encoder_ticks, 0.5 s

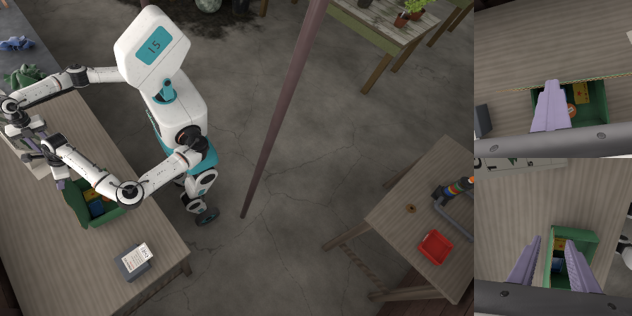R joints 93 22 -76 53 -87 100 -58, 596 -159 273, -3 18 -98, -100 -2 2, 40. L joints 97 20 -77 84 76 -96 63, 576 79 317, 36 0 -93, 2 -100 0, 0. Torso joints 393. Base. Camera 279 771 1329, -34 -39 -85, -85 52 10
3106,2294,1186,2651,1054,3186,1384,40,3148,2280,1169,3004,2911,952,2759,0,393,0,0,2048

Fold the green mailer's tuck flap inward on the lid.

3102,2282,1183,2638,1052,3180,1381,40,3114,2322,1169,3142,2911,937,2851,0,392,0,0,2048
